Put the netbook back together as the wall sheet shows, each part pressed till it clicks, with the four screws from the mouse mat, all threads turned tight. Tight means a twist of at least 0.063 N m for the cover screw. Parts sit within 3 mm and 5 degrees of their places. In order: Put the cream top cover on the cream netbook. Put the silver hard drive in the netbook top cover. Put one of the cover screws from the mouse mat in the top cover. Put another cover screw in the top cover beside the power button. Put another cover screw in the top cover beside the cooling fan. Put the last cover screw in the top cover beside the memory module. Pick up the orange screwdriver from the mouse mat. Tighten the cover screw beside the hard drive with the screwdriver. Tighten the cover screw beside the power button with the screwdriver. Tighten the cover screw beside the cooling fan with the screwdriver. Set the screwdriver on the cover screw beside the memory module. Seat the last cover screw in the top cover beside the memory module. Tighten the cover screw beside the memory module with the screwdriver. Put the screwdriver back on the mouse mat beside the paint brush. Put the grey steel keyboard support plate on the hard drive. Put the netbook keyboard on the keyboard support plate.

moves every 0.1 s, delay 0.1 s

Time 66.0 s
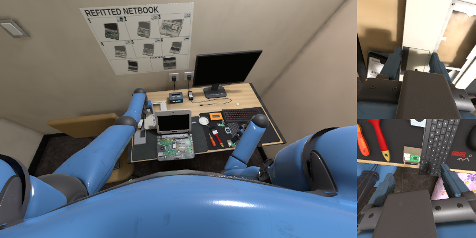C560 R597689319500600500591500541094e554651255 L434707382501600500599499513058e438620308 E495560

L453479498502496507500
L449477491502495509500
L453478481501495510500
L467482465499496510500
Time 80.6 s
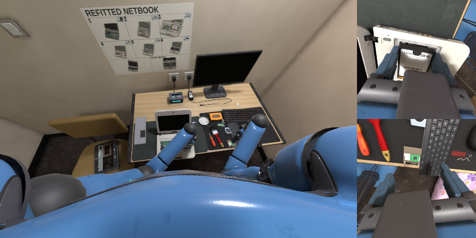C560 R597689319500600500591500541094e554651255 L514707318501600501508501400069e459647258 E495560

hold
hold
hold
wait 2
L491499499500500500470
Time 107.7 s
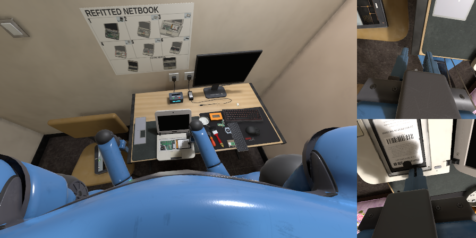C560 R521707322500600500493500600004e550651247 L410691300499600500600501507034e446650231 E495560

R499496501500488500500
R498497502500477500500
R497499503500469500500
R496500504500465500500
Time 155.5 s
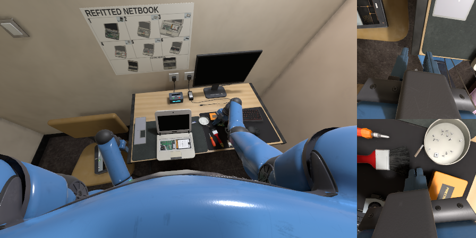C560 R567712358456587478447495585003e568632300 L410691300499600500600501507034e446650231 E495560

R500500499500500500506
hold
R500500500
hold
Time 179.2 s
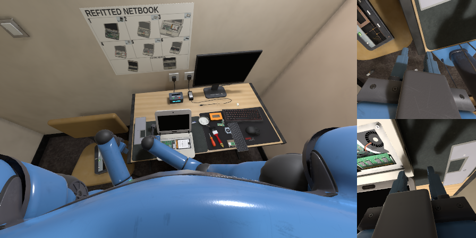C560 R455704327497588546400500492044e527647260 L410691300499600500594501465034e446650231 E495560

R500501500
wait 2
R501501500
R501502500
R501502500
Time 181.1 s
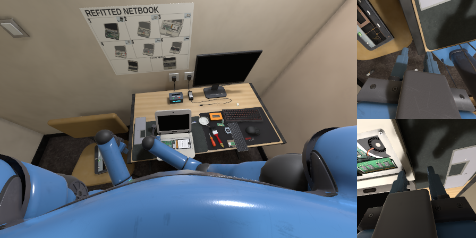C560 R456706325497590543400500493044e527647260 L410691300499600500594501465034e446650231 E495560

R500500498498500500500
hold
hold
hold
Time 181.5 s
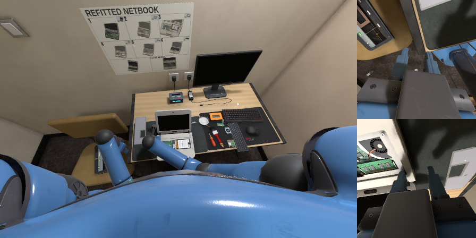C560 R456706325497591541400500493044e527647261 L410691300499600500594501465034e446650231 E495560

R501500499499500499500
R501500498498500499500
R500500497498500500500
R500500497497500500500
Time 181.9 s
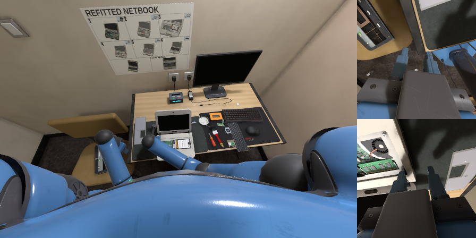C560 R456706324497592539400500493044e527647261 L410691300499600500594501465034e446650231 E495560

R501500497
R500500497498500500500
hold
hold
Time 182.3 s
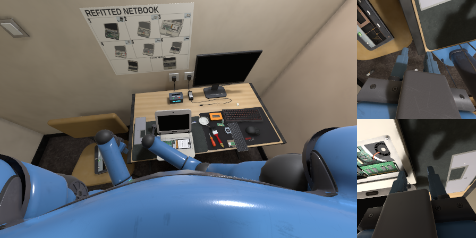C560 R456706323497593536400500493044e527647261 L410691300499600500594501465034e446650231 E495560

R500499501
R500497502
R500494502498500500500
R500493501496500500500
R500495501
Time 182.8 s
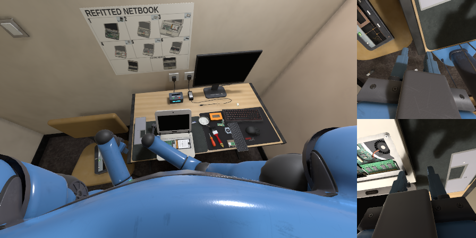C560 R456705323497594535400500492044e526647262 L410691300499600500594501465034e446650231 E495560

hold
hold
R501498499499503500468
R502496499499508501500
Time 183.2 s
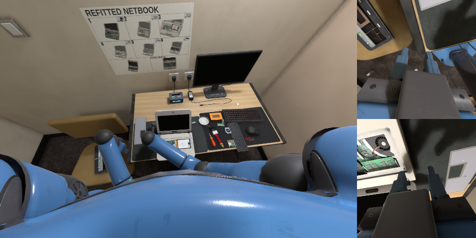C560 R456704324497595532400500493044e526647262 L410691300499600500594501465034e446650231 E495560

R504498499497519503500
R507500498494530505500
R509501498493535505500
R509501498493536505500
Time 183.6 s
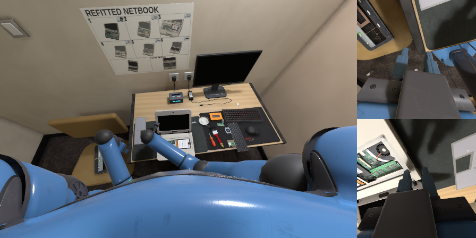C560 R458703323501596528402496521017e525646264 L410691300499600500594501465034e446650231 E495560

R508501498494536505500
R507501497494535505500
R507501497493535506500
R507500498493536506500
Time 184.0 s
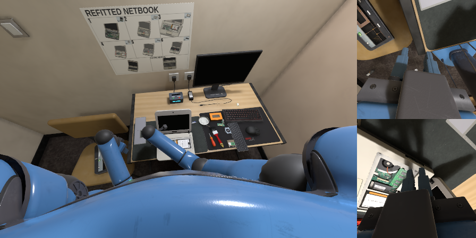C560 R462704322506599516428493569012e523645266 L410691300499600500594501465034e446650231 E495560

R507500498494536505500
R506500498494534505500
R505501498495528504500
R504501498496519503500
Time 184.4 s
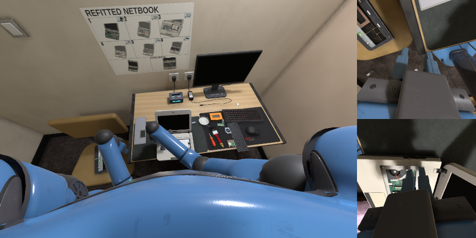C560 R464704321502600504475497597012e525645268 L410691300499600500594501465034e446650231 E495560

R502500499498509501500
hold
R500499500500500500500 L500500500
R500500500
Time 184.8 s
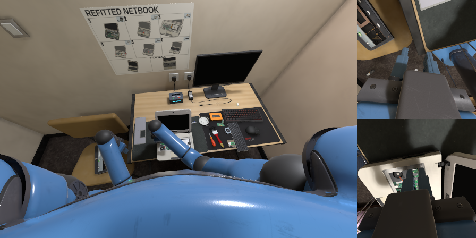C560 R465704321500600500493500600012e526645268 L410691300499600500594501465034e446650231 E495560

R500500499500501500540
R498499498500505500540
R497499495500510500540
R494500491500520500540
R492503487500528500540
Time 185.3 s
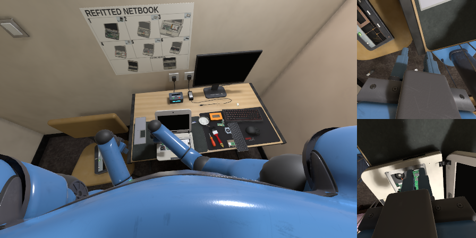C560 R465704320500600500501500600017e526646268 L410691300499600500594501465034e446650231 E495560

R491504485500532500540
R491504485500531500540
R493503489500525501532
R495502493500517501500
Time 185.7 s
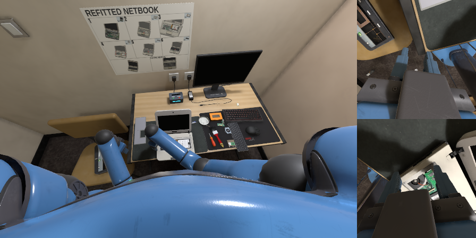C560 R461706314500600500545500589075e525646266 L410691300499600500594501465034e446650231 E495560

R497500496500509500500
hold
R500500500
hold
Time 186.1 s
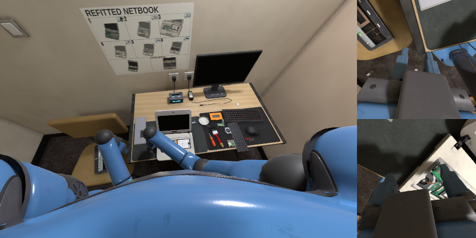C560 R459706311500600500559500581092e525646265 L410691300499600500594501465034e446650231 E495560

hold
R498499501499505501500
R495499502497511503500
R493499504496516504500
R493499505496517503500
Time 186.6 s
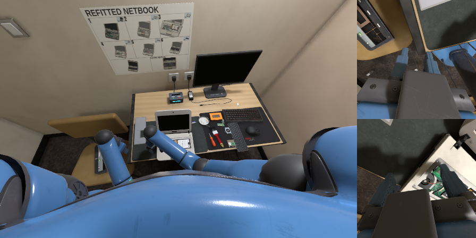C560 R458706312498600498565503576092e524646266 L410691300499600500594501465034e446650231 E495560

R496501503497511502500
R498503500499505501500
R500502500
R500501500
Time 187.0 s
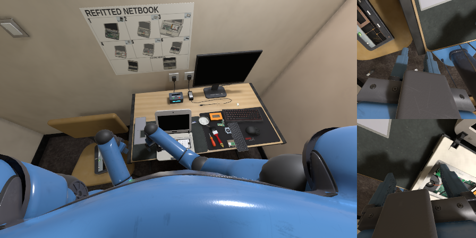C560 R456707313494600495577508563092e523645268 L410691300499600500594501465034e447650231 E495560

R500501500
hold
hold
R500496500
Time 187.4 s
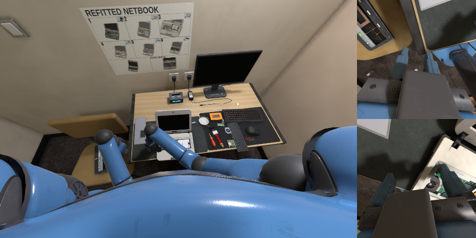C560 R456707313494600495577508563092e523645268 L410691300499600500594501465034e446650231 E495560

R501493500
R501492500
R501493500
R500495500
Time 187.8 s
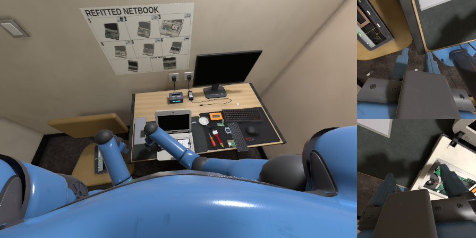C560 R457704313494600495577508563092e524645268 L410691300499600500594501465034e446650231 E495560

R500498500
hold
hold
R501500500500490500460
R502500501501479501460
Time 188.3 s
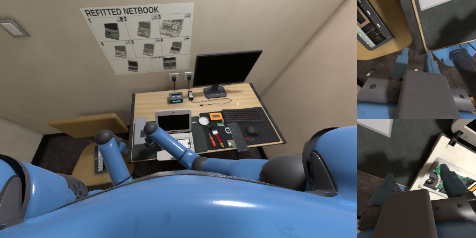C560 R457703313494600495577508563092e524645268 L410691300499600500594501465034e446650231 E495560

R503500502501470501460
R503500502501463500500
R503500503502460500460
R504500503502459501460
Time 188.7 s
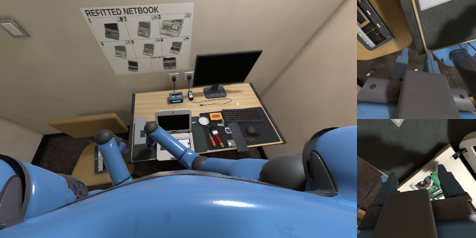C560 R458704314495600494543507590076e523645268 L410691300499600500594501465034e446650231 E495560

R504500503502459501460
R504500503502459501460
R504500502502459500460
R504500502502459500470
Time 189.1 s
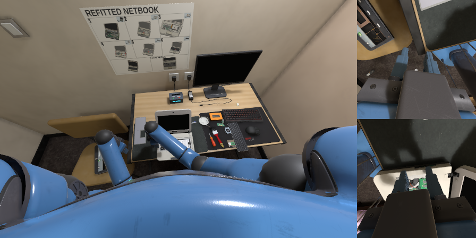C560 R459704315497600495482505598030e523645269 L410691300499600500594501465034e446650231 E495560

R503500503501459501500
R503501503501459501500
R503500503502459501500
R504500503502459500500
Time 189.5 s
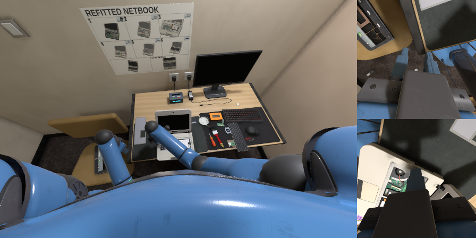C560 R461704317499600496427502569000e524645269 L410691300499600500594501465034e446650231 E495560

R503500503502459500500
R503501503502460501500
R502503503501468501500
R502505502501478500500
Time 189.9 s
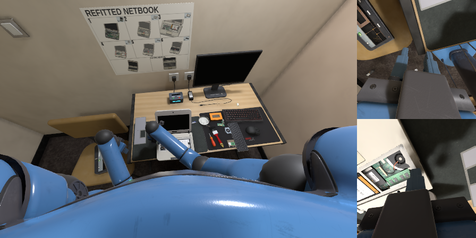C560 R462704318500600499401500513000e524645268 L410691300499600500594501465034e446650231 E495560

R501506500501489500500
R500505499
R500503500
hold
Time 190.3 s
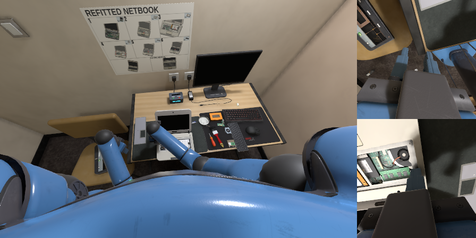C560 R463707318500600500400500493000e525645268 L410691300499600500594501465034e446650231 E495560

hold
hold
R500498499500500500540
R499497499500500500540
R494498500500500500540
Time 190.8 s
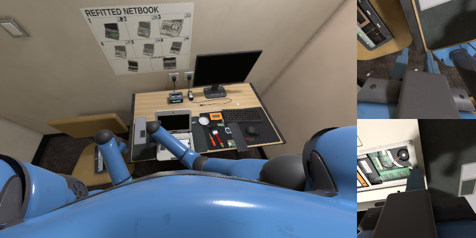C560 R463707318500600500400500493000e525645268 L410691300499600500594501465034e446650231 E495560

R488499500500500500540
R487500500500500500526
R489500500
R494500500
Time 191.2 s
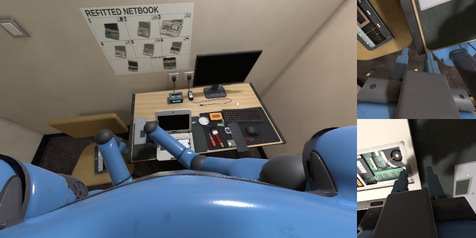C560 R459706318500600500400500493044e522644269 L410691300499600500594501465034e446650231 E495560

hold
hold
R500501500
R500503500
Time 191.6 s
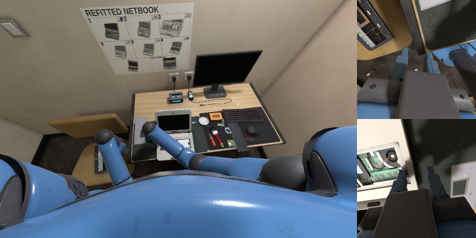C560 R457706318500600500400500493044e521643270 L410691300499600500594501465034e446650231 E495560

R500504500
R500504500
hold
hold
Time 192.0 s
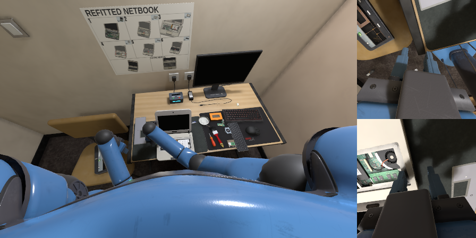C560 R457708318500600500400500493044e521643270 L410691300499600500594501465034e447650231 E495560

hold
R500500500
R499501500
hold
R500500501
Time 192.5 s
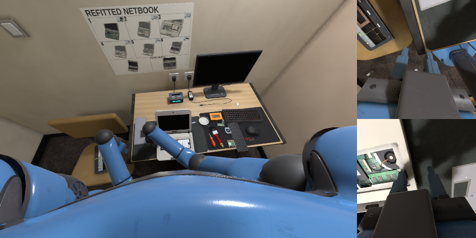C560 R457708319500600500400500493044e520643270 L410691300499600500594501465034e446650231 E495560

R500499502
hold
hold
hold
hold
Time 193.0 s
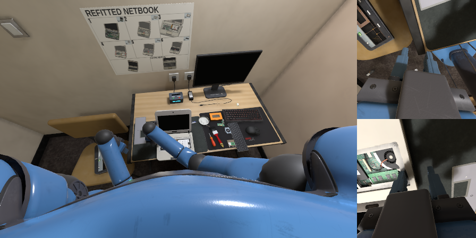C560 R457708319500600500400500493044e520643270 L410691300499600500594501465034e446650231 E495560

hold
R500499501
R500498502
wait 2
R500499500
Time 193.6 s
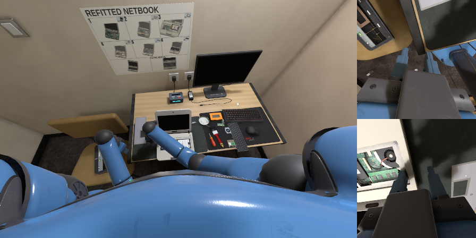C560 R457708319500600500400500493044e520643271 L410691300499600500594501465034e446650231 E495560

hold
hold
hold
R500500500500505500500
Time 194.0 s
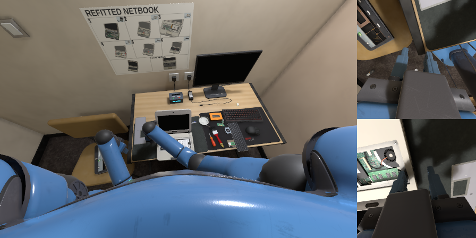C560 R457707319500600500400500493044e520643271 L410691300499600500594501465034e446650231 E495560

R500500500500510500500
R500500499500508500500
hold
R500501499
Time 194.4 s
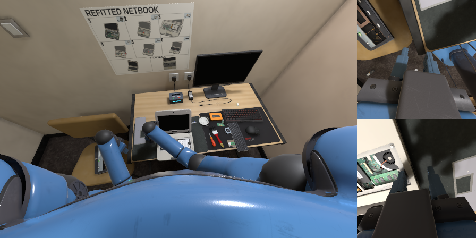C560 R457708319500600500400500503044e520643270 L410691300499600500594501465034e446650231 E495560

hold
R500501500
hold
hold
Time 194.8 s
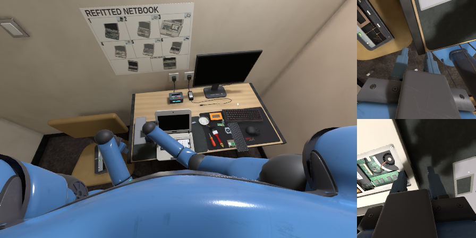C560 R457708319500600500400500503044e520643270 L410691300499600500594501465034e446650231 E495560

hold
R500500499500496500500
R500500499500493500500
R500500499500495500500
R500500500
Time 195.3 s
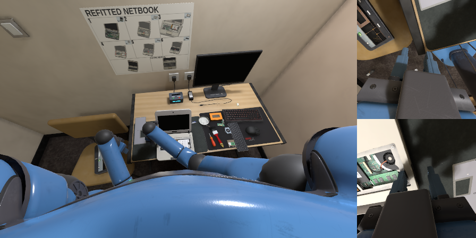C560 R457708319500600500400500498044e520643270 L410691300499600500594501465034e446650231 E495560

hold
R500500501
hold
R500499501
R500499502
hold
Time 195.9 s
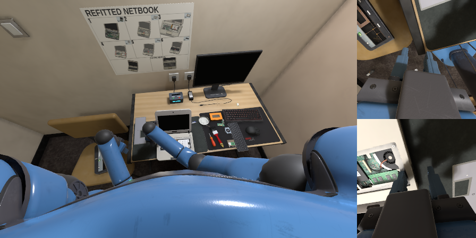C560 R457708319500600500400500496044e520643271 L410691300499600500594501465034e446650231 E495560

R499500502
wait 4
R500500503
hold
hold
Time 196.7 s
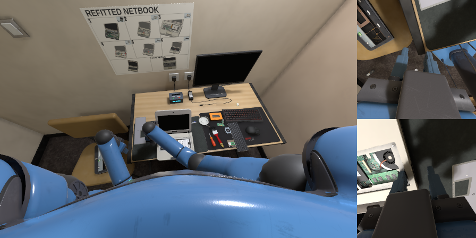C560 R457708319500600500400500496044e520643271 L410691300499600500594501465034e446650231 E495560

R500499502
hold
R500499502
hold
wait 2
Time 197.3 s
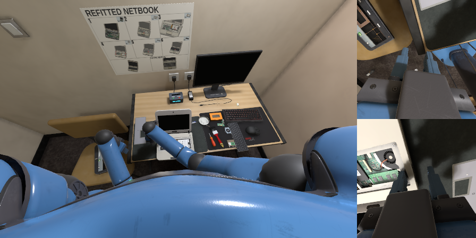C560 R457708320500600500400500496044e520643271 L410691300499600500594501465034e446650231 E495560

hold
R500500501
hold
R500499500496500500500
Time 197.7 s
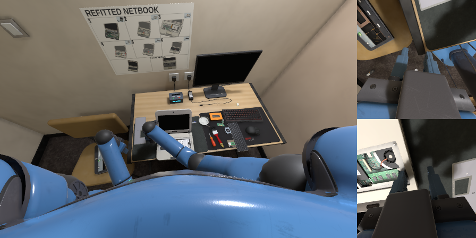C560 R457708320500600500400500496044e520643271 L410691300499600500594501465034e446650231 E495560

R500499499490500499500
R500499499489500499500
hold
hold
